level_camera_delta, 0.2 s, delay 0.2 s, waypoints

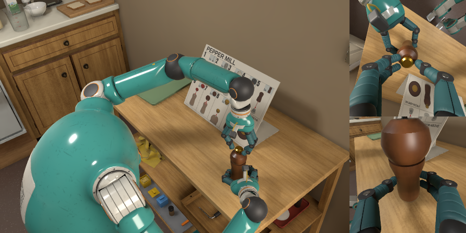R 148 902 766, -6 37 93, 100 -1 6, 41, tips 0 -29 145, 12 28 146, -12 31 146. L 148 789 773, 0 100 -2, -88 1 48, 29, tips 0 24 146, 12 -23 147, -12 -23 147. Base. Camera 960, -5 64 77, 100 8 0

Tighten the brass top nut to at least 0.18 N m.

R500508500499500500485t500534485i500474491m500469490 L500501499500441502500t500499500i500500500m500500500 B500500500
